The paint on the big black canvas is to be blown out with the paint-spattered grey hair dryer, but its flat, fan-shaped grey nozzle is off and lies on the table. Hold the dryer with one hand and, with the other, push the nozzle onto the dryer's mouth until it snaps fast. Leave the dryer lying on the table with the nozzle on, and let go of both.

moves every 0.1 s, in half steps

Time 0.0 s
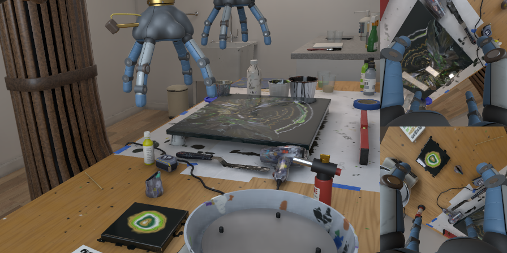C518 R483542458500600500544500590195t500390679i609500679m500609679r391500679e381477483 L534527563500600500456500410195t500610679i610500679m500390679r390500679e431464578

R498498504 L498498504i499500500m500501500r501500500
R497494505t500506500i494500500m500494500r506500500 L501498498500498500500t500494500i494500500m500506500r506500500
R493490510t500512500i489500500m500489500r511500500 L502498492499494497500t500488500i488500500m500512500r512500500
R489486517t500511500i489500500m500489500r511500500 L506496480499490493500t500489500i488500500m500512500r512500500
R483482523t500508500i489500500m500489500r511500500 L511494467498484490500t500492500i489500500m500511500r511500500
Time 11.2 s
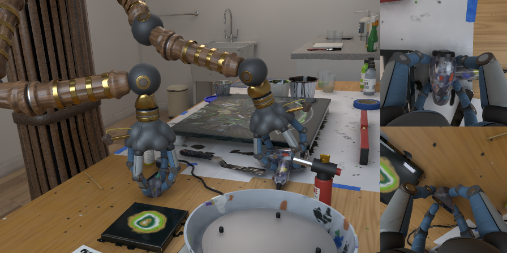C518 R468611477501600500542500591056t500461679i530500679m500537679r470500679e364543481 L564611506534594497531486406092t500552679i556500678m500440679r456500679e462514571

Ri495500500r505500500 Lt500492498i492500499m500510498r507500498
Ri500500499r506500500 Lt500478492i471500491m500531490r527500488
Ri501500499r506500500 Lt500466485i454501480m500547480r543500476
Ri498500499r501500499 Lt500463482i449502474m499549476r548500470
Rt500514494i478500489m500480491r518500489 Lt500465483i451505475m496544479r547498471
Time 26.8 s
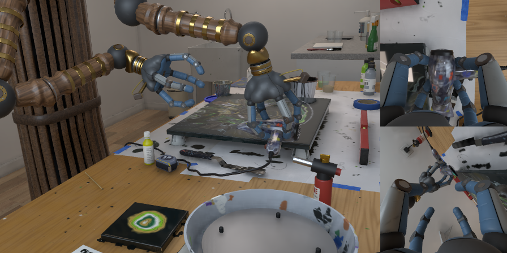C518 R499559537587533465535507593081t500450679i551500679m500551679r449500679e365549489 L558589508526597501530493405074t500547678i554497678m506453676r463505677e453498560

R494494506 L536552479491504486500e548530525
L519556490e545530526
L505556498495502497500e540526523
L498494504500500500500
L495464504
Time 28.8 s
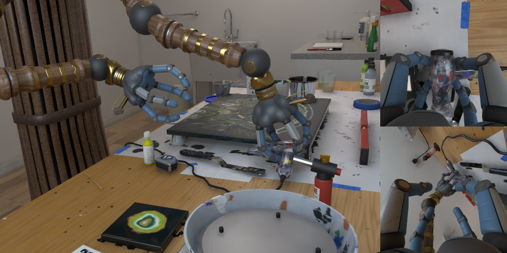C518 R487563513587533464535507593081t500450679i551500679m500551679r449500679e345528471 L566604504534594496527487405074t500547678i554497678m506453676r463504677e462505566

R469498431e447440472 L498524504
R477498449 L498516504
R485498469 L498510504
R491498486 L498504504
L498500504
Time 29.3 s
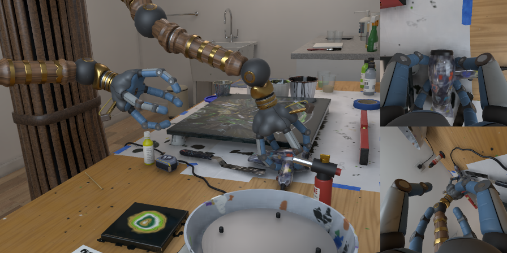C518 R481564498587533464535507593081t500450679i551500679m500551679r449500679e336518466 L566611504534594495527485405074t500547678i554497678m506453676r463504677e465508568

hold
R501500503
hold
Lm494543477
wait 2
R500498504
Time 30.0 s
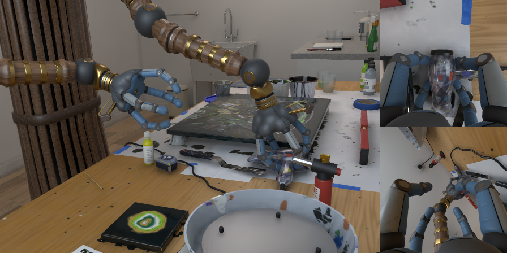C518 R481564498587533464535507593081t500450679i551500679m500551679r449500679e336518466 L566611504534594495527485405074t500547678i554497678m506453676r463505676e465508568

R502498505
hold
hold
hold
L498494504
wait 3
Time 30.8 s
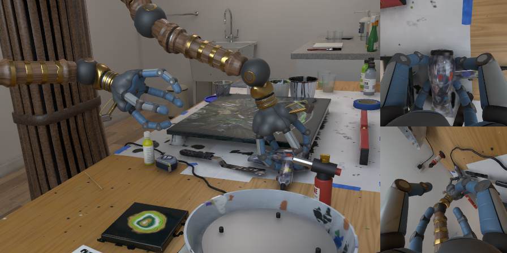C518 R481564499587533464535507593081t500450679i551500679m500551679r449500679e336518466 L566611504534594495527485405074t500547678i554497678m506453676r463505676e465508568

L497494505
hold
hold
hold
L499496502500500500500t500476491i462504486m496532487r533497482
Lt500493498i488502497m498510497r510499496
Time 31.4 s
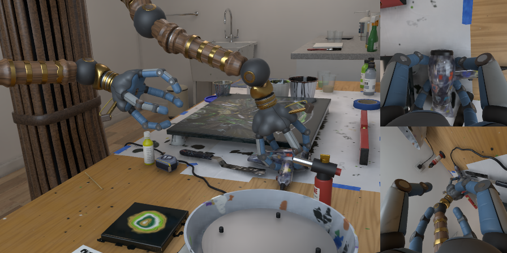C518 R481564499587533464535507593081t500450679i551500679m500551679r449500679e336518466 L566611504534594495527486405074t500547678i554497678m506453676r463505677e465508568

Lt500501500i500500501m500500501r500500501
Lt500501500i501500500m500499500r499500500
Lt500501500i501500500m500499500r499499500
Lt500501499i502500499m500499499r499499499
Lt500506500i506501500m498494500r492498500
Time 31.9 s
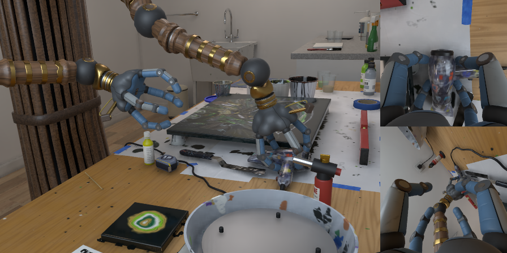C518 R481564498587533464535507593081t500450679i551500679m500551679r449500679e336518466 L566611504534594495527485405081t500550678i558497678m507449677r459505677e465508568

L498498504t500509500i508502500m495490501r482496500
Li504502501m495491502r482496501
R498498504 Li500502500m496496501r489497501
L498496504t500501501i497501500m498500501
L498492504i496501500r496499502
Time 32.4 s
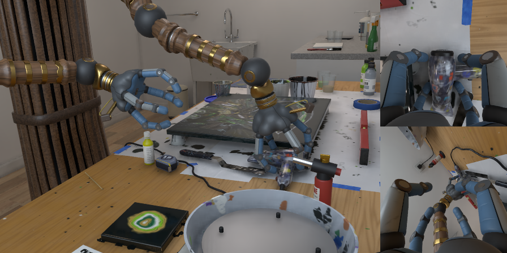C518 R481564499587533464535507593081t500450679i551500679m500551679r449500679e336518466 L566611504534594495527485405098t500559679i561500679m501441679r444501678e465508568

L498484504i496500500r496499501
L496468503
L494450503r500499500
L493440505r501500500
L490434510
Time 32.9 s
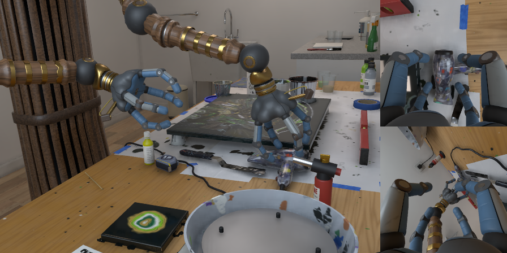C518 R481564499587533464535507593081t500450679i551500679m500551679r449500679e336518466 L565599504534594495527485405097t500559679i558500679m501442679r441500679e458505564

L482428520e452474475
L478424529e443470474
L473420533e442470476
L474426536e449474482
L480444528e465480488
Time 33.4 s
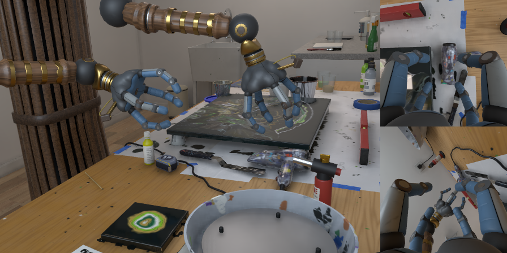C518 R481564499587533464535507593081t500450679i551500679m500551679r449500679e336518466 L559580512535594494526484405097t500559679i558500679m501442679r442500679e441497557

L488466518
L494484511
hold
hold
hold
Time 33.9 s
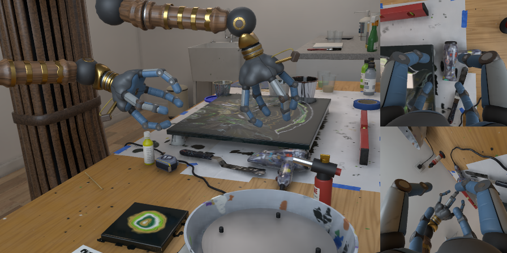C518 R481564499587533464535507593081t500450679i551500679m500551679r449500679e336518466 L558577513534594495527485405097t500559679i558500679m501442679r442500679e438495556

hold
hold
hold
hold
hold
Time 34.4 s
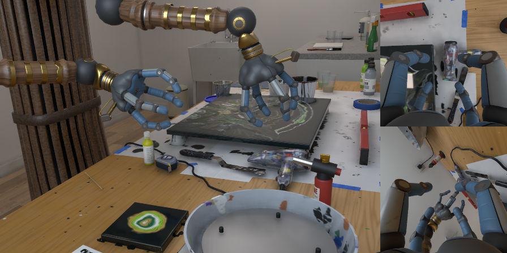C518 R481564499587533464535507593081t500450679i551500679m500551679r449500679e336518466 L558577513534594495527485405097t500559679i558500679m501442679r442500679e438495556

hold
hold
hold
hold
hold
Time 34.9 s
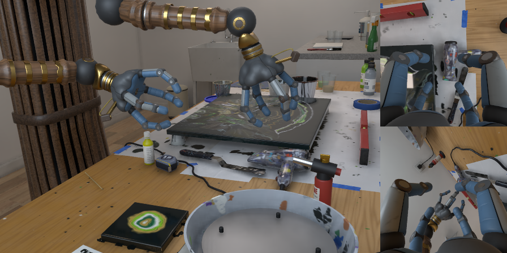C518 R481564499587533464535507593081t500450679i551500679m500551679r449500679e336518466 L558577513534594495527485405097t500559679i558500679m501442679r442500679e438495556

done
